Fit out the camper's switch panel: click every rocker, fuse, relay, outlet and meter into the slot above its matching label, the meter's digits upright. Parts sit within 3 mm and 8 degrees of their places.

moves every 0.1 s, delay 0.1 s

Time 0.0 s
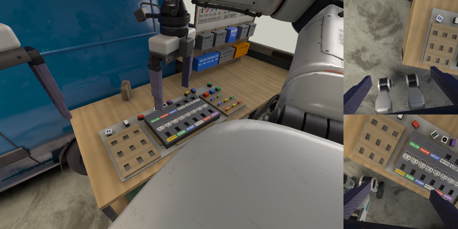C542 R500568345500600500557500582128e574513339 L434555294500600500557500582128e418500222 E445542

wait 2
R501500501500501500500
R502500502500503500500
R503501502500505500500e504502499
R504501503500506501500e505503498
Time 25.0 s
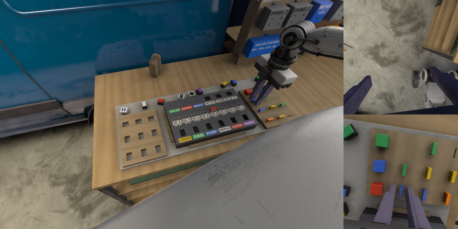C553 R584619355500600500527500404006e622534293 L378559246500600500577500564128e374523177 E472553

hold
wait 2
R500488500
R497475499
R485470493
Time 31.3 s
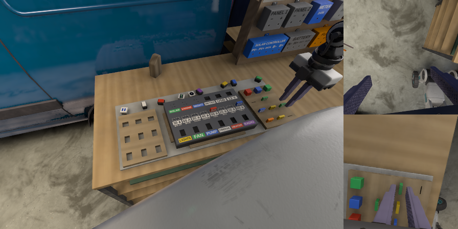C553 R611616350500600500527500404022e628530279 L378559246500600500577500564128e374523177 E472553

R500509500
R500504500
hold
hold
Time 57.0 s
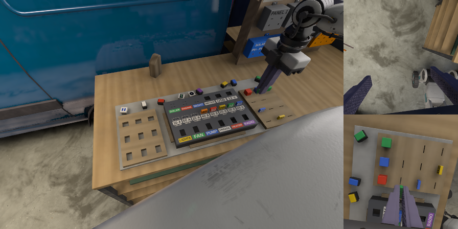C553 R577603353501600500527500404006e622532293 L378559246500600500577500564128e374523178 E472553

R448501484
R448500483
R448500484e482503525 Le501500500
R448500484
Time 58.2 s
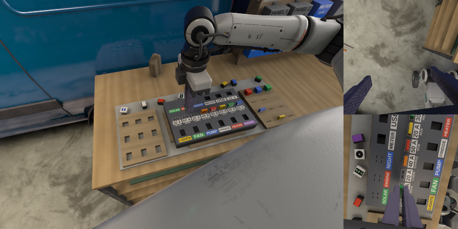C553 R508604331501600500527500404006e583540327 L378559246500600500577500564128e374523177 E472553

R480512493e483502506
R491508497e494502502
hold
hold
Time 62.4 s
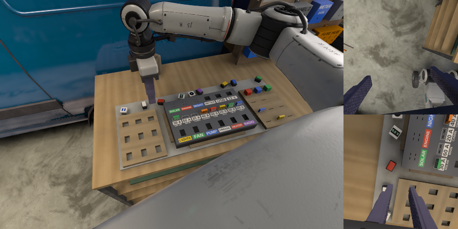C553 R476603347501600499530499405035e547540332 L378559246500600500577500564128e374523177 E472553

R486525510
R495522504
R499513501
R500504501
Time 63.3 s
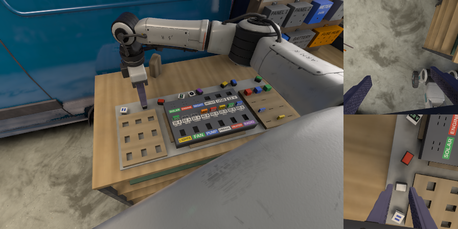C553 R471613351500600500530500405035e543544331 L378559246500600500577500564128e374523177 E472553

R500518500
R499511500
R500506500
hold
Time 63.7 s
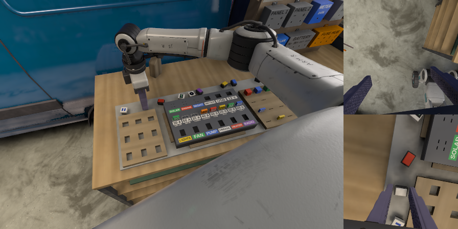C553 R471620351500600500531500405035e543547331 L378559246500600500577500564128e374523177 E472553

hold
R500501500500500500465
hold
hold
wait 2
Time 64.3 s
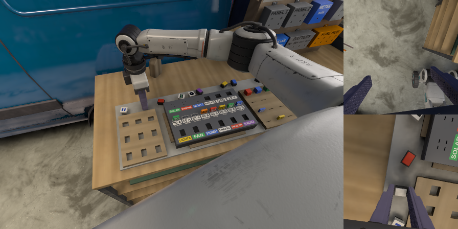C553 R471620351500600500531500405028e543547331 L378559246500600500577500564128e374523177 E472553

hold
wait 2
R503487499
R509473497
R522467492500501500500
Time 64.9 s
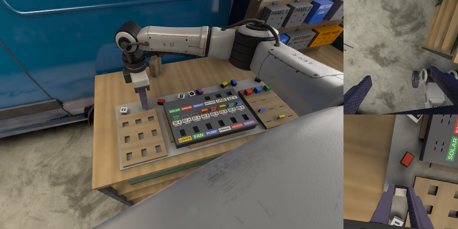C553 R473614350500600500531500405028e545544331 L378559246500600500577500564128e374523177 E472554

R537471487
R547480484
R550489482499501500500
R552496481
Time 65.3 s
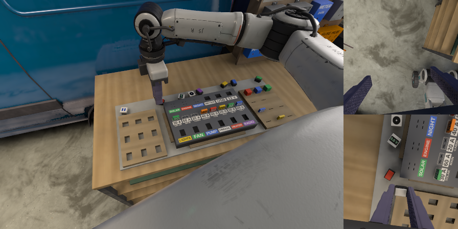C553 R491605344499600501530501405028e566541332 L378559246500600500577500564128e374523177 E472553

R553499481499501499500
R553500481
R552501481499501499500
R552501481
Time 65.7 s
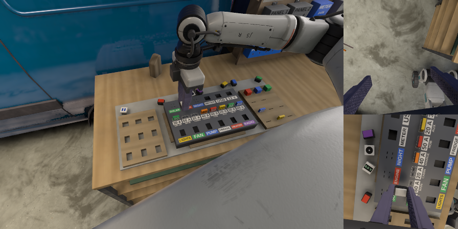C553 R515604336499600501529501404028e589540324 L378559246500600500577500564128e374523177 E472553

R553501481
R552502481499501499500
R548505482
R535508487
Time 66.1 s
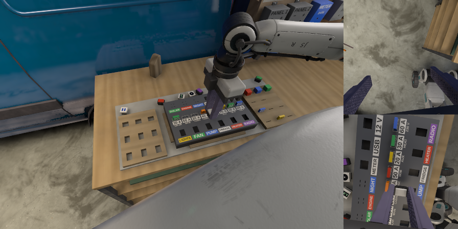C553 R537605327500600501528501404028e610537309 L378559246500600500577500564128e374523177 E472553

R522511492
R510508497
hold
R500500500
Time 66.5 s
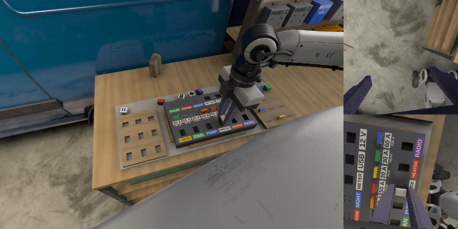C553 R543609325500600500528500404028e615536304 L378559246500600500577500564128e374523177 E472553

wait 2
R500503500
R500507500
R500509500
R500508501
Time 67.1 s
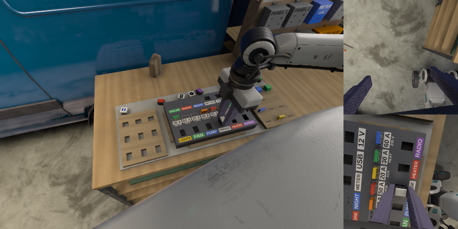C553 R543611325500600500528500404028e615537304 L378559246500600500577500564128e374523177 E472553

R500508500
R500510500
R500513500
R500516500
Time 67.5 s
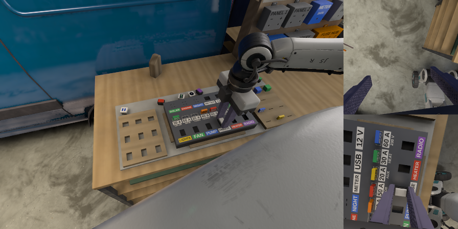C553 R543614326500600501528500404028e615537305 L378559246500600500577500564128e374523178 E472553

R500514500
hold
hold
R500506500
R500500500
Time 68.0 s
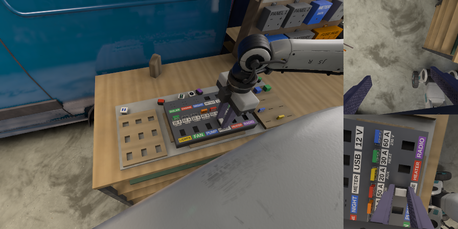C553 R543613326500600500528500404028e615537305 L378560246500600500577500564128e374523178 E472553

R500499500
hold
hold
hold
R500499500500500500513
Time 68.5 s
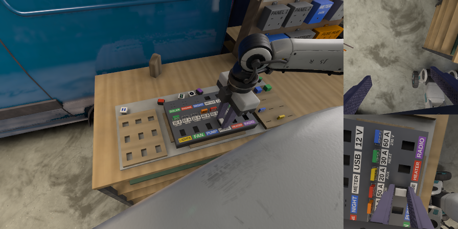C553 R543613325500600500528500404028e615537304 L378559246500600500577500564128e374523177 E472553

hold
hold
hold
hold
R500500500
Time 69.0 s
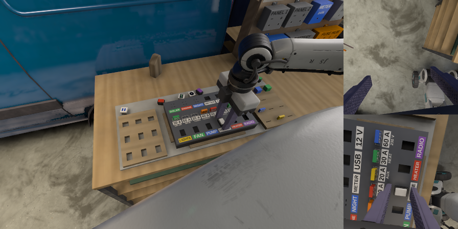C553 R543613325500600500528500404041e615537304 L378559246500600500577500564128e374523177 E472553

R502494501
R506483503
R517479507500500500480
R533485513
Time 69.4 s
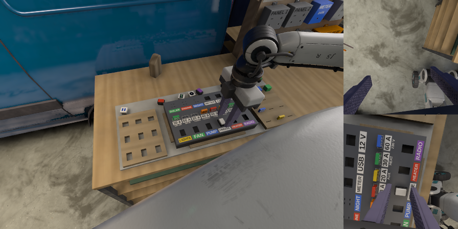C553 R547607327500600500528500404041e617535301 L378559246500600500577500564128e374523177 E472553

R543492518
R547497519
R547499519e515495474
R547500519e511498477
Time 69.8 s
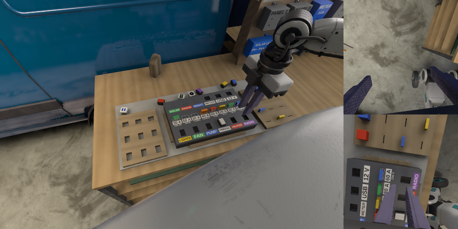C553 R567605335500600500528500404021e625531288 L378559246500600500577500564128e374523177 E472553

R546504519
R543510518
R533515513
R518519507
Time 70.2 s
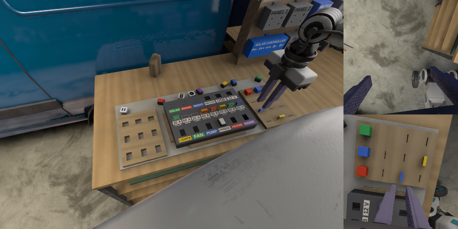C553 R585609343500600500528500404021e628530282 L378559246500600500577500564128e374523177 E472553

R507516503
hold
hold
hold
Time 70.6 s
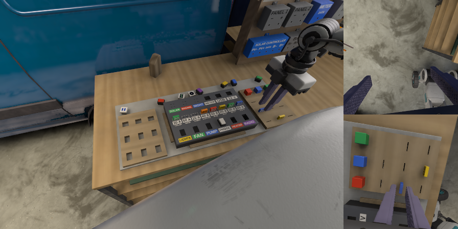C553 R587613343500600500528500404021e627530282 L378559246500600500577500564128e374523177 E472553

hold
R500508500
R501515500
R501514500
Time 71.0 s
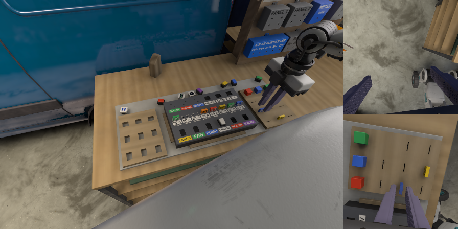C553 R587616343500600500528500404021e627530283 L378559246500600500577500564128e374523177 E472553

R500509500
hold
hold
R500500500500500500479
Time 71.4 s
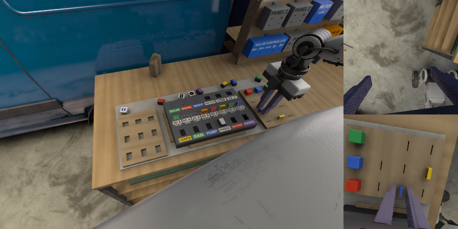C553 R587618343500600500528500404021e627530283 L378559246500600500577500564128e374523177 E472553

hold
hold
hold
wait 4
R499487500
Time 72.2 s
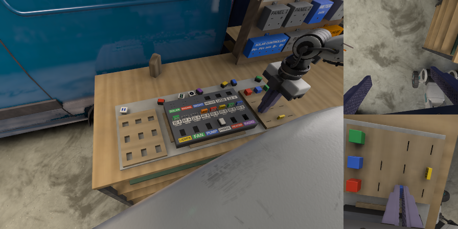C553 R587618343500600500528500404006e627530283 L378559246500600500577500564128e374523177 E472553

R496475499
R484469497
R471469496
R460477495
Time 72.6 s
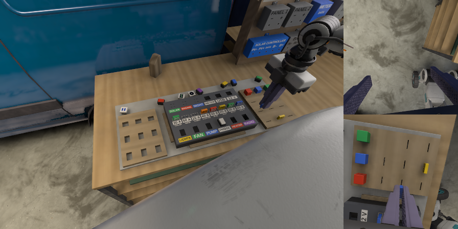C553 R582607343500600501528500404006e627530284 L378559246500600500577500564128e374523178 E472553

R454486493
R451493493
R450497493
R451500493
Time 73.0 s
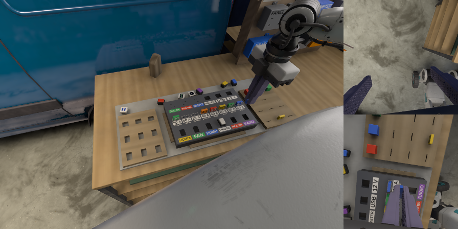C553 R562602340501600500528500404006e620533297 L378559246500600500577500564128e374523177 E472553

R451501493e477506533
R451501493e472505534
R450500493e470504533
R451500493
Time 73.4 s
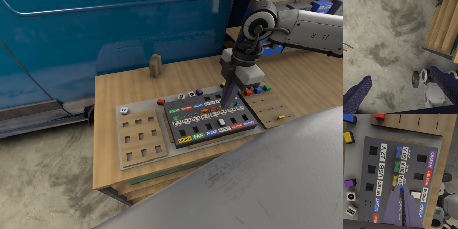C553 R540602336501600500528500404006e607536312 L378560246500600500577500564128e374523177 E472553

R451501493
R452504493
R456508493
R470512495
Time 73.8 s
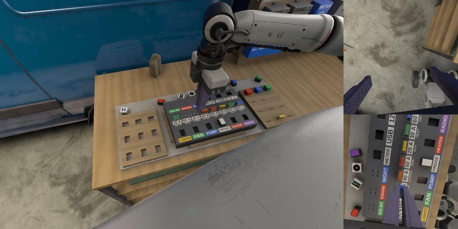C553 R518603333501600500528500404006e590539324 L378559246500600500577500564128e374523177 E472553

R485514498
R494509500
hold
hold
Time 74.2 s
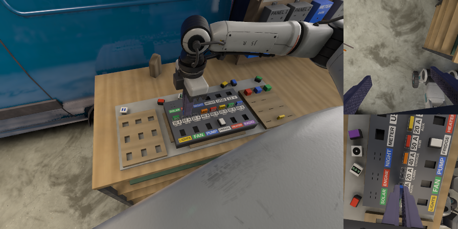C553 R511608332500600500528500404006e586541326 L378559246500600500577500564128e374523177 E472553

R501500500
hold
hold
R500503500
R500507500
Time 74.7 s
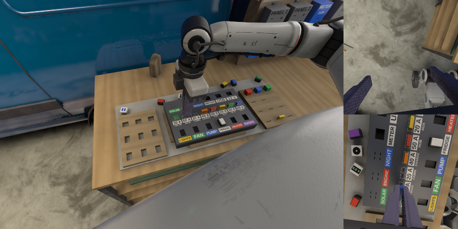C553 R512608332500600500528500404006e586542326 L378559246500600500577500564128e374523177 E472553

R500509500
R500508500
R500505500
hold
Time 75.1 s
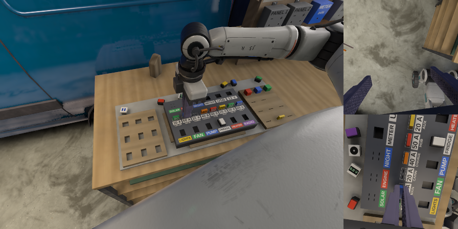C553 R512611332500600500528500404006e586543326 L378559246500600500577500564128e374523178 E472553

R500503500
hold
R500503500
R500506500
R500510500
R500512500
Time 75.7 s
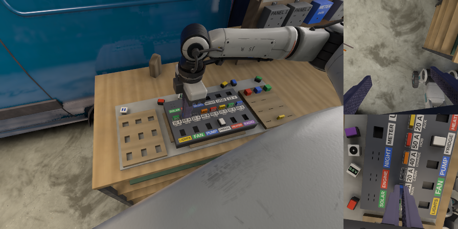C553 R511612332500600500528500404006e586543326 L378559246500600500577500564128e374523178 E472553

R501515500
R501512500
hold
hold
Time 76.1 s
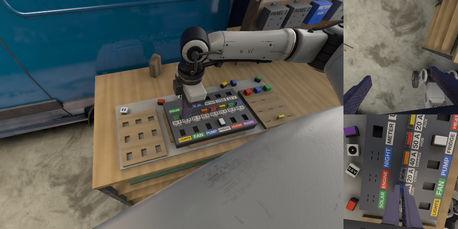C553 R511613333500600500528500404006e586544326 L378559246500600500577500564128e374523178 E472553

R500506500
R500500500
R500499500
hold
hold
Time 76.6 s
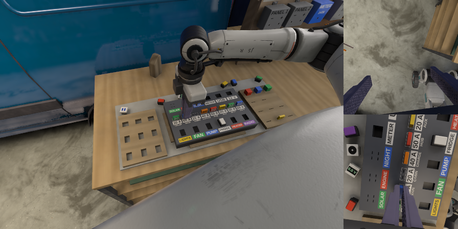C553 R512612332500600500528500404006e586543325 L378559246500600500577500564128e374523177 E472553

hold
R500499500500500500513
hold
hold
hold
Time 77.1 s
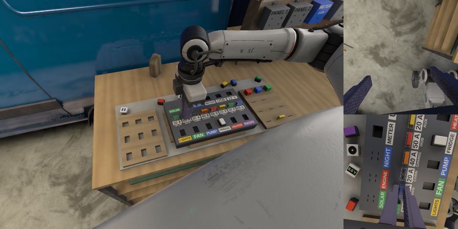C553 R511612332500600500528500404019e586543325 L378559246500600500577500564128e374523177 E472553

R500497500
R501487501
R502477505500499500524e501487501
R509477519500496500500
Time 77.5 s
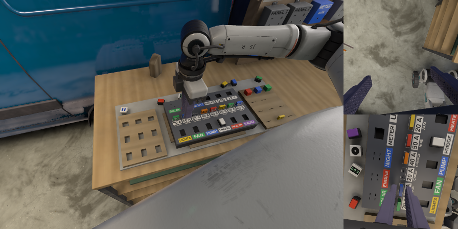C553 R512607333500600500528500404040e587540326 L378559246500600500577500564128e374523177 E472553

R516484534500492500500
R520492543499489500500
R521498546500488500500
R521500547501489500500
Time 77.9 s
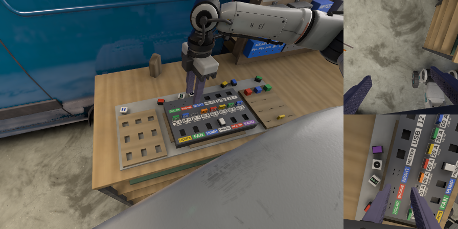C553 R520602351500600499542500409043e590538324 L378559246500600500577500564128e374523177 E472553

R521502546501489500500
R519510541500490500500
R515519533500492500500
R509523520501495500500
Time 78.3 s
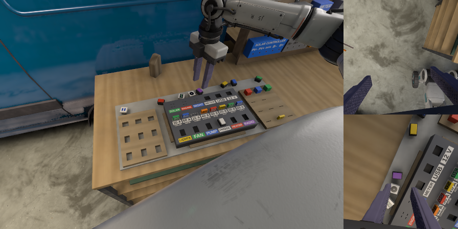C553 R528606369500600499555499417043e589539325 L378559246500600500577500564128e374523177 E472553

R503522507
R500513501
R499504500
hold
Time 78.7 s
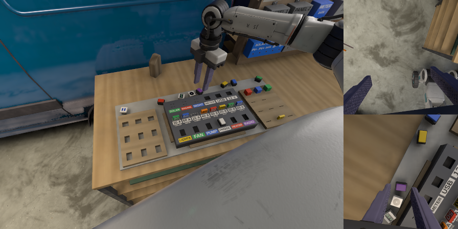C553 R529612371500600500556500417043e588541325 L378559246500600500577500564128e374523177 E472553

hold
R500511499
R500521499
R500519500500499500500
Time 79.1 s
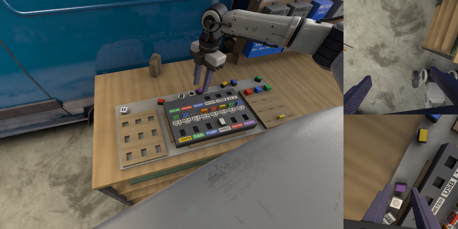C553 R529617370500600500556500417043e588543324 L378559246500600500577500564128e374523177 E472553

R501512500
R500506500
hold
R500500500
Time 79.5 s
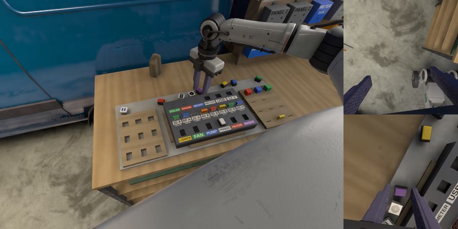C553 R529620370500600500557500418043e588544324 L378559246500600500577500564128e374523177 E472553

R500500500500500500460
R500500500500500500460
R500500500500500500460
R500500500500500500460
hold
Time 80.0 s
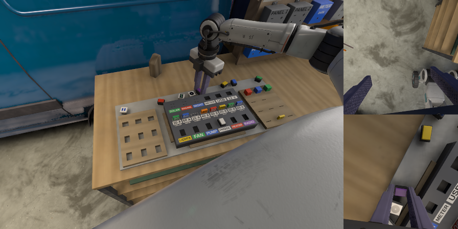C553 R529620370500600500557500418028e588544324 L378559246500600500577500564128e374523177 E472553

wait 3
R501487499500501500500
R504475496
R512468488500503500500
R520468479500505499500
